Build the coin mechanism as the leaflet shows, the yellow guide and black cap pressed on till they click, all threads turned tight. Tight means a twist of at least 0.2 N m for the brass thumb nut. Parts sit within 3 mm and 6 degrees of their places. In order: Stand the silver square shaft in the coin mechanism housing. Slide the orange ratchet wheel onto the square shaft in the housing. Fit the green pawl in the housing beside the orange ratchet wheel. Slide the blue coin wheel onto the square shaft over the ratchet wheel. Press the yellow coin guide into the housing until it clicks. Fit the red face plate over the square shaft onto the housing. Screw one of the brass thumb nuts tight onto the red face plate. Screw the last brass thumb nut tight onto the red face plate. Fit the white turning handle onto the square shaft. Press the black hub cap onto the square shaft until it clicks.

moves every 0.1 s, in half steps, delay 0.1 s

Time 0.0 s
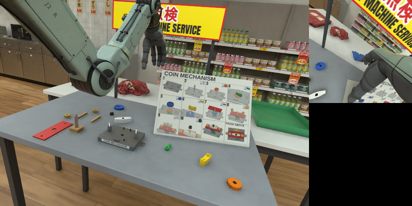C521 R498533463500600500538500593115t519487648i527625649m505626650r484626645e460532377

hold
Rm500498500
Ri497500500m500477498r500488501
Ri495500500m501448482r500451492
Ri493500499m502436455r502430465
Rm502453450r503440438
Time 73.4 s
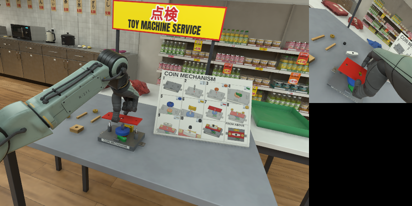C521 R476582414499600500531500595031t521522632i521591633m508554576r486552568e420555322

hold
hold
hold
R502504500503500504500
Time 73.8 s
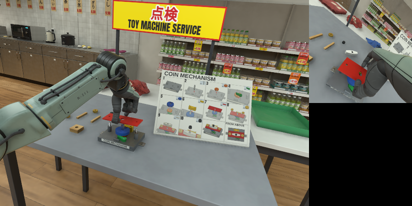C521 R476583414500600500532500595031t521522632i521591633m508554576r486552568e420555321

R502508498505500507500
R502510498505500507500
R502510500
R500510500
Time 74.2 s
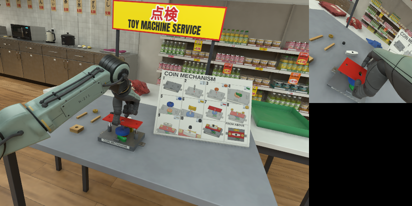C521 R476584413496600503532499595031t521522632i521591633m508554576r486552568e419555321

R500510500
R500510500
R500510500
R500512500t501510497
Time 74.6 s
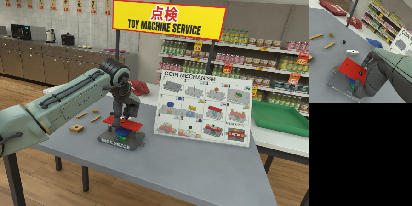C521 R476587414496600503532499595031t521522632i521591633m508554576r486552568e419555320

R500512500
R498510500
R498510500
R500510500
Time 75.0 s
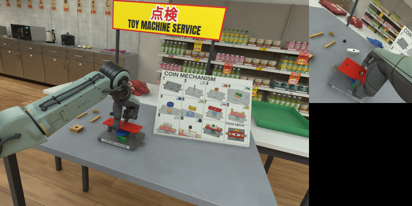C521 R476589414496600503532499595031t522522631i521591633m508554576r486552568e419555320

R500512500
R500512500
R500510500
R500510500
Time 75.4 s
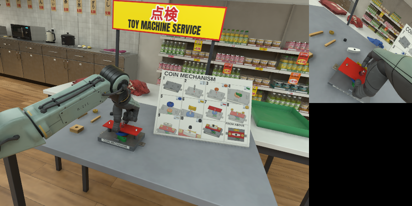C521 R476592414496600503532499595031t522522631i521591633m508554576r486552568e418555319

R500510500
R500508500
hold
hold
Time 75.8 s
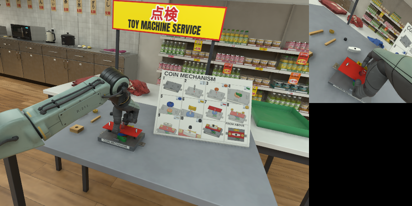C521 R476593414496600503532498595031t522522631i521591633m508554576r486552568e418555319

R500502500t501506499i501494498
R500500500t500501500i500498500
Rt500500501i500500501
Rt499499502i499501502
Rt499499502i499502503
R500498500t498499503i499502504
R500492500t497499503i499502504
R500484500t499498503
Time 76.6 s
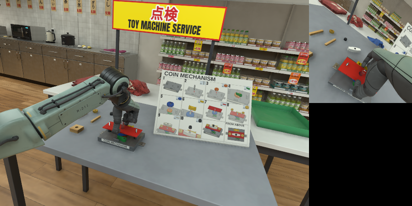C521 R476593414496600503532499595034t521521634i521593636m508554576r486552568e418555319

R500470500m500499503r500499503
R500458500i500500499m500500507r500497507
R500452500t501499500i500500499m500500507r500497508
R500452500m500500507r500498507
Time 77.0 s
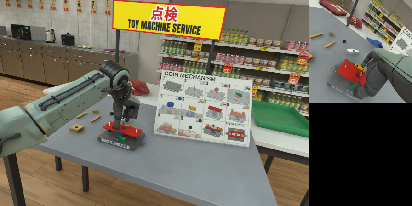C521 R476587414496600503532498595036t520519637i520594639m508553579r487550571e419555320

R500460500m500499506r500499505
R500472500m500499505r500500503
R500486500r500500502
Rm500500502
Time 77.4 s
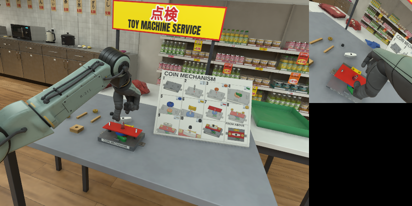C521 R476578413496600503532499595036t521518636i520594638m508552588r487548579e421555322

hold
hold
Rt500499501i500502502m500500501
Rt501493506i501509507m499501513
Rt503483511i503520512m498511537
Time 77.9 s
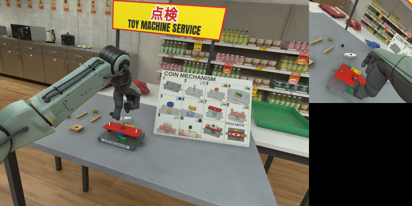C521 R476578413496600503532499595038t520517637i520596639m508552590r487548580e421555323

Rt500476510i508525509m499545554
Rt497477505i508516504m501563545
Rt499486501i507506501m502554521
Rt499494499i504504499m502534503
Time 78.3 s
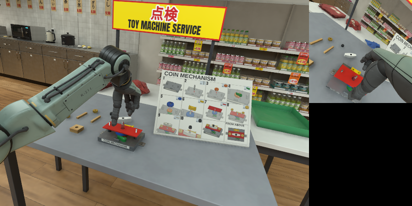C521 R476578414496600503532499595109t520488648i529622650m508610651r487548580e421555323

Rm501516499
Rm500508500
R496500501t499502501i500500499m500497500
R481500509500496500500t499506501i500497500m500492500
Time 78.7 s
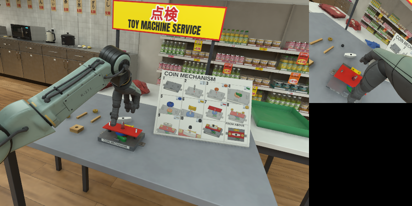C521 R476578414496600503532499595115t520487648i531622650m508626650r487548580e421555323

R463500520500492500500t500509501i500494499m500489500
R433504535500488498500t500511500i500494498m500489500
R406508547498484498500t500509500m500489500
R393512553498480498500t500506499i500495499m500489500
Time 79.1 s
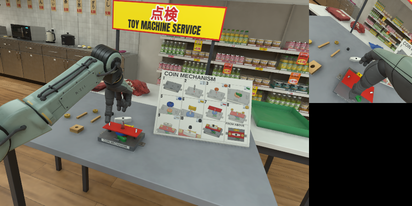C521 R465578419497600502525499597095t520499650i530612650m508612650r487548580e420555322

R393514553500480500500t500505499i501493500m500489500
R393516553502480500500t500507500i501490500m500489500
R395518553502480500500t500510500i500489500m500489500
R393522553500480500500t500511500i500489500m500495500
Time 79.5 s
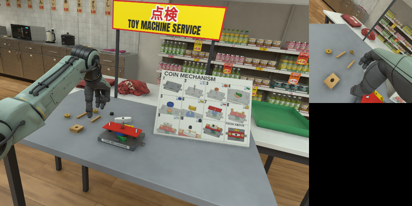C521 R442582431498600500511500599076t520506649i531603650m508598650r487548580e420555323

R393522553500480500500t500510500i500494500m500495500
R395524553500480500500t500509500i500495500
R399526552502480500500t500503500i500496500
R412526544502482500500t500503500
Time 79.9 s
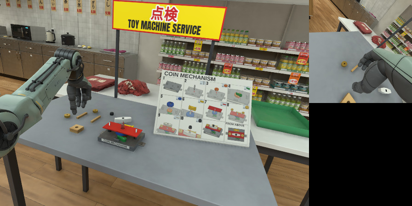C521 R419587442500600499496501600056t520518649i531594650m508592650r487548580e419555330

R429524535502486502500i500499500m500498500
R453520524500492502500t500500499m500501500
R476514514500496502500t500501500m500501500
R493508505m500501500
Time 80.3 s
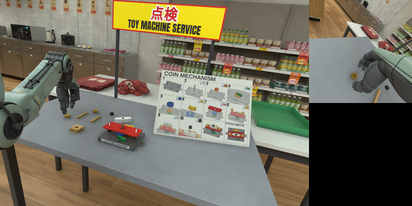C521 R405592449500600499487501599053t520519648i531592650m508591650r487548580e418554336

Ri500499500
R500500500
hold
R500502500t500502500i500499500m500499500
R502510500t500505500i500496500m500495500
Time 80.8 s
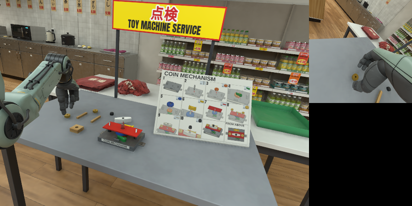C521 R404592449500600500486500599053t520520649i531591650m508592650r487548580e418554336

R504518499502498500500t500505500i500495500
R504524499t500505500m500495500
R502528500t500504500i500496500m500495500
R500526500t500504500i500496500m500495500
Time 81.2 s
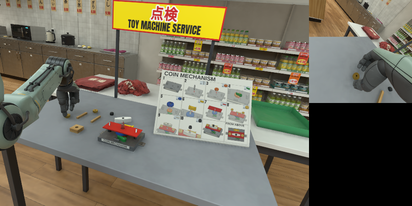C521 R405596449500600501485499599043t520525649i531587650m508587650r487548580e418554335

R500518500t500504500i500496500m500495500
R500510498t500505500i500496500m500495500
Rt499505500i500496500m500495500
Rt499505500i500496500m500495500
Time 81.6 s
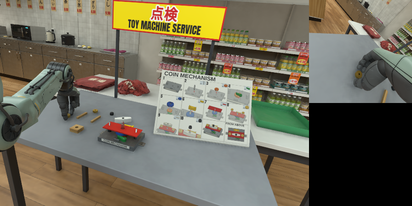C521 R405600449500600500485500599032t520530649i531582650m508581650r487548580e418554335

Rt500505500i500496500m500495500
Rt500505500i500496500m500495500
Rt500505500i500496500m500495500
Rt500501500i500495500m500499500
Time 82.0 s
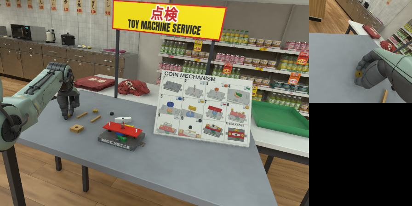C521 R405600449500600501485499599021t520536649i531577650m508575650r487548580e418554334

Rt500503499i500499500m500499499
Rt500507497i499499499m500497498r500500498
Rt501511497i499498499m500496498r500500496
Rt501508498
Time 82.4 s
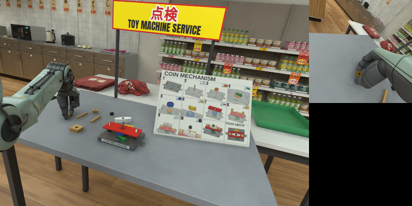C521 R405600449500600501485499599019t520537648i531576650m508574650r487548579e418554334

Rr500500496
Ri500496499r500500497
Rr500500497
Rt500508498r500501497
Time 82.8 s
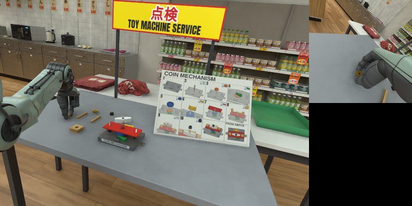C521 R405600449500600501485499599018t520538648i531576650m508574650r487548574e418554334

R506490497i499496499r500501497
R515478494500498500500r500501497
R545464477500492500500r500501497
R578454457498486500500
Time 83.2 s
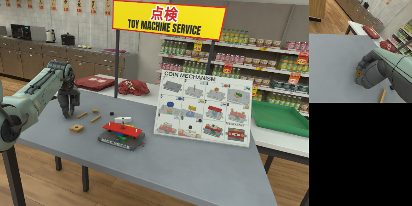C521 R406598449500600501485499599018t520538648i531576650m508574650r487549570e418554334

R601452446498484500500t500509498m500495499r500501498
R606458441500484500500i499495498m500495498r500502499
R608464441500484498500
R610468440498482498500t500510498
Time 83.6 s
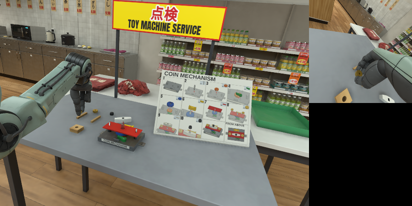C521 R426588438499600501474499597018t520538649i531576650m508573650r487551568e420555329

R610470442496482499500
R610474442496484499500
R599484448498486498500
R582494457498488500500
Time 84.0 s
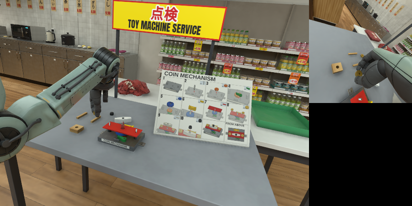C521 R450582425500600501462499592018t520538649i530576649m509573649r487552568e425555330

R552504470498492500500
R528510483498494498500
R509508494
hold
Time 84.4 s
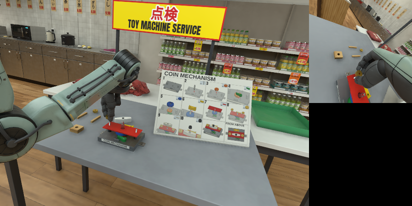C521 R462582418500600501456499590018t520538649i530576649m509573649r487552568e428554331

hold
R500502500
R502506500
R502510500
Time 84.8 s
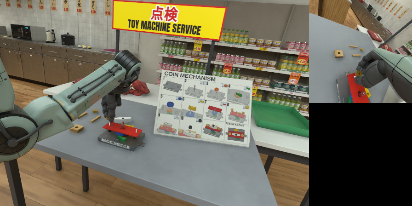C521 R463582418500600500455500589018t520538649i530576649m509573649r487552568e429554332

R500510500
R500510500
R500510500
R500510500
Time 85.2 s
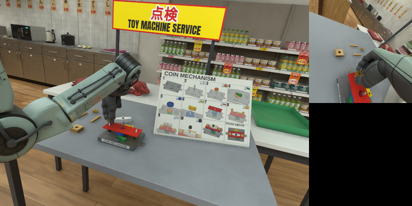C521 R463585418500600500455500589018t520538649i530576649m509573649r487552568e428554331

R500510500
R500510500
R500508500
R500506502
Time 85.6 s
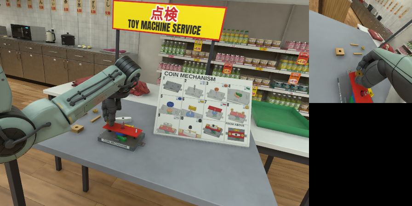C521 R463587418500600500455500589018t520537649i530576649m509573649r487552568e428554331

hold
R500500500
hold
hold
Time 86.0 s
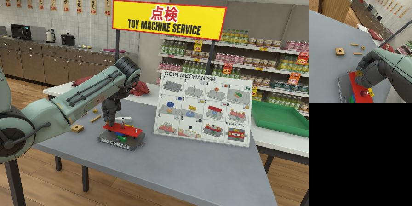C521 R463587418500600500455500589018t519537649i530576649m509573649r487552568e428554331

hold
hold
hold
Rt500508498i500497500m499497499
Rt500502500i500499500m500499500
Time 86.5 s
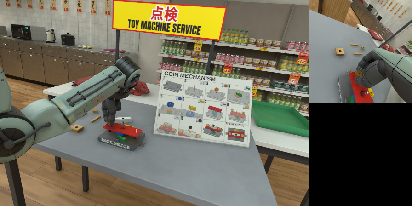C521 R463587418500600500455500589018t519537649i531576650m508573649r487552568e428554331

Rt500499500i500501500m500501500
hold
Rt500499500i500501500m500501500
Ri500501500m500501500
Rt500497500i500503500m500504500
Rt500492499i500508500m500508500r500498504
Rt500491499i500510500m500510500r500497507
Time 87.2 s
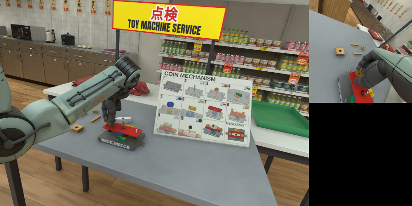C521 R463587418500600500455500589025t519534649i531579649m508577649r487552568e428554331

Rm500508500r500497508
Ri500503500r500499507
Rr500500505
R499500504i500498500r500500503
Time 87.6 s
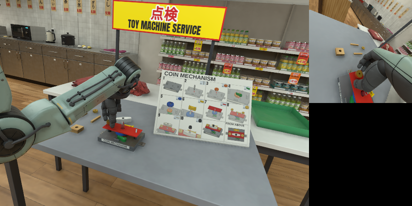C521 R463587418500600500455500589041t519526648i531587650m508586649r487549577e428554331

R492502513
R483504521
R470502515
R463500510t501502500
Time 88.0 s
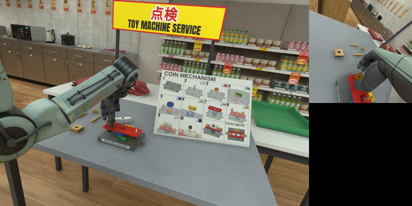C521 R461588421500600500455500590045t518522649i531586649m508586649r487549579e428554331

R465500520t502506500
R477500534t502509500
R499502543t500511499
R520500539t497510499
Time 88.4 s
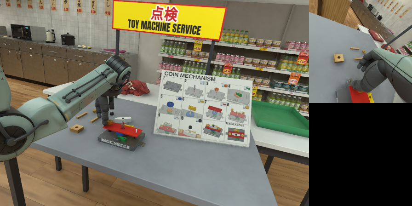C521 R454588425500600499455501590044t523523649i531586649m508586649r487549579e426554332

R538500522t494506499r500500501
R545500501t494501500
R535500478t495497500
R521500464t497494501
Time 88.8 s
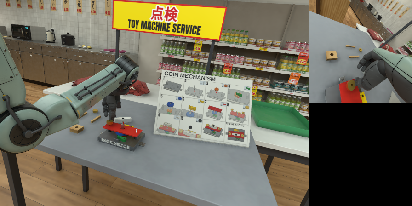C521 R462588429500600500455500590032t519535648i531586649m508586649r487549580e431553337

R498500460t499493501
R480500463t502492501
R464502477t506493501
R455502497t509498500
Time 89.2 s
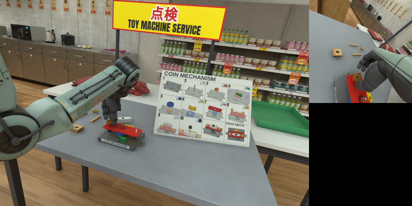C521 R461587422500600500455500589043t512524648i531586649m508586649r487549580e429554333

R461500520t509503500
R475500536t507507500
R499500543t503509499
R520500537t499509499
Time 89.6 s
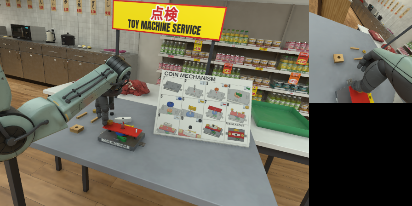C521 R454588426500600499455501589046t524521649i531586649m508586649r487549580e427554332

R536498521t495507499
R543498503t492503500
R538502482t491497501
R525502464t492492501
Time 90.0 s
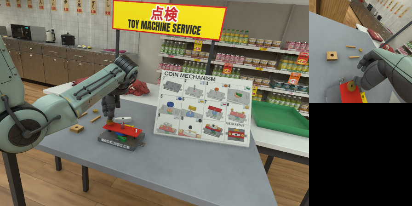C521 R461587429500600500456500590031t523536647i531586649m508586649r487549580e431553337

R501502457t495489502
R480502461t499488502
R462502478t504491502
R457500497t508496501
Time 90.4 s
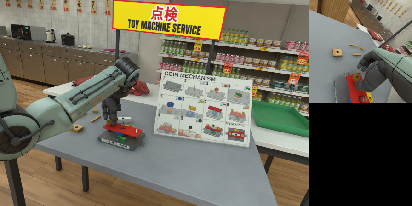C521 R461588422500600500455500589043t511524648i531586649m508586649r487549580e428554332

R463500520t509501500
R477500536t507506500
R499500543t504510499
R518500540t499511499
